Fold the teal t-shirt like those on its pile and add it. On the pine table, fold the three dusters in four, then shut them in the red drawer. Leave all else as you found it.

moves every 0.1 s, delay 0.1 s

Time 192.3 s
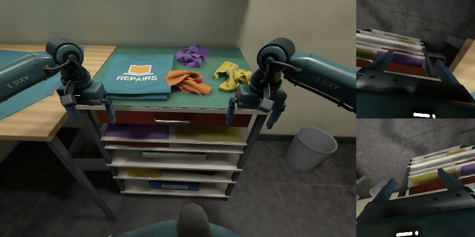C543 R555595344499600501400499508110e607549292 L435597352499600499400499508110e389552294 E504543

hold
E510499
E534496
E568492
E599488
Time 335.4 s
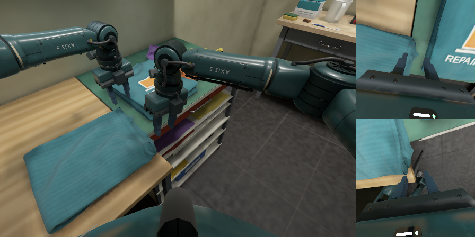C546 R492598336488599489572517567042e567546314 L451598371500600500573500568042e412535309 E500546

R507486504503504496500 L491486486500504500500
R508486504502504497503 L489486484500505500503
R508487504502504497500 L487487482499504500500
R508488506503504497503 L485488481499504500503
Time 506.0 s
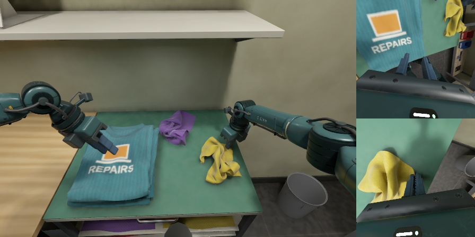C540 R557647378493600506586503551003e577565307 L452600334541591508586464465033e377546276 E500540

hold
hold
hold
hold
R499500497
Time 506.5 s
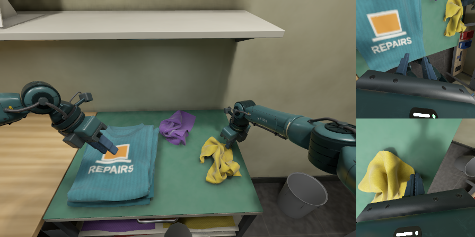C540 R557647378493600507586503551002e578564307 L452600334541591508586464465033e377546276 E500540

R499495495
R500489495
R500484494
R500483494
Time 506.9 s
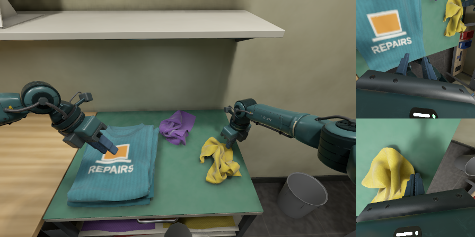C540 R557644376493600506586503551002e582563306 L452600334541591508586464465033e377546276 E500540

R500484494
R500487495
R500490497
R500495498
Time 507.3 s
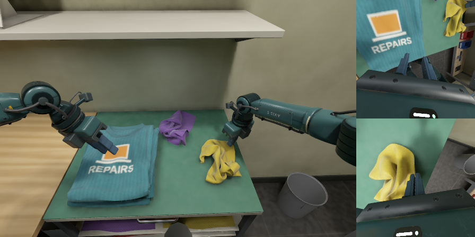C540 R557637373493600507586503551002e588558305 L452600334541591508586464465033e377546276 E500540

hold
hold
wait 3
R499500500
hold
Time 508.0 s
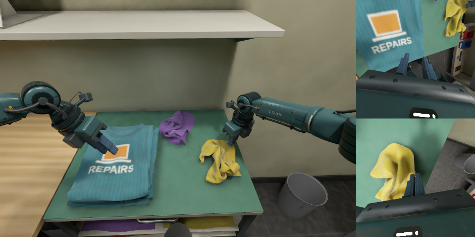C540 R557637373493600506586503551002e589557305 L452600334541591508586464465033e377546276 E500540

hold
hold
R498498496 L500500500501501499500
R496495491501500501500 L501499499501501498500
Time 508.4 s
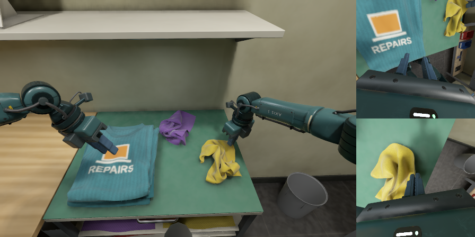C540 R556637373493600506586503551002e589557305 L452600334541591508586464464033e377546276 E500540

R494489483502499502500 L501498497502502496500
R492485477502499502500e525487488 L502498497503504494503
R490483474503499503500e524485489 L502498496504504493500
R489482475503498503500e522488488 L502498496504504493500
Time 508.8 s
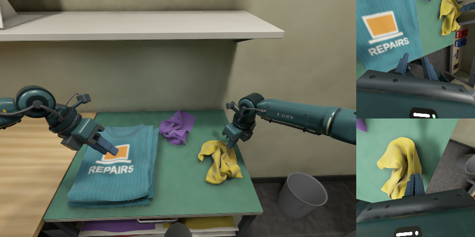C540 R553632365490599510585503552002e597555302 L453600333548587509582459459036e376547274 E500540

R489482475502498503500e519489489 L503498496504504493500
R489481476502499503500e517491489 L504497497504504494500
R490481476502499502500e516491489 L503498496503504494500
R490480478503498502500 L503497496504505493503
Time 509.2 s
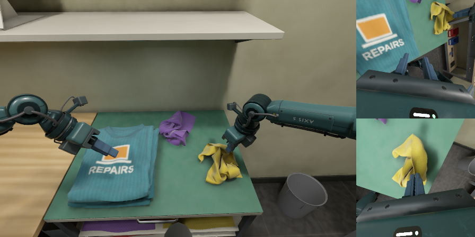C540 R548623354485598514584504554002e606549296 L454599331557581511575454452036e374547269 E500540

R489479478502498503500 L503497497505506492500
R490478478501498502500 L503497497506506492500
R490478477500498502500 L504497496507507491500
R489478477500499502500 L505497496508509490500
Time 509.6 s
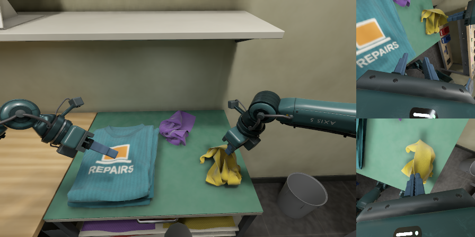C540 R543613344482597517582505557002e611545292 L455597329568573511564450442039e372548266 E500540

R489477476500499502500 L506497496509509490500
R489476476500498502500 L506497496509509490500
R490475478500498502500 L506497495509509490500
R490475480500498502500 L506497495509509490500
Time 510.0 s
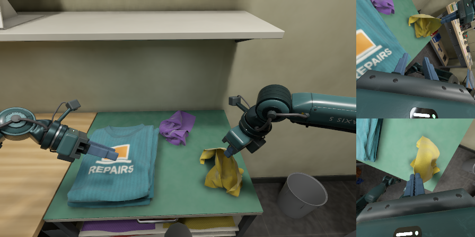C540 R538602333478596518580507559002e615541289 L458596328580560510547450427039e371550263 E500540

R490475482500498502500 L505497496509510490500
R492474485500498502500 L505497496509509491500
R493473488500498502500 L505497496509508491500
R493472491e501485499 L505497496508507492500
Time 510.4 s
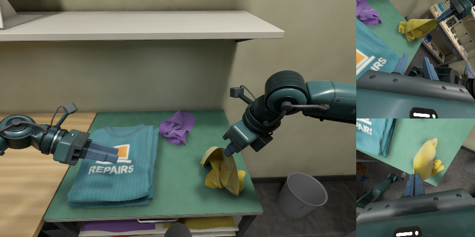C540 R535591326475595518578509561002e616538287 L460594325588546506529455415039e371553261 E500540

R493471493500499501500 L504498497508505493500
R494472495500499501500 L503498497508503494500
R495472495500499501500 L503498497507502494500
R495470495500499502500 L504498496507502494500
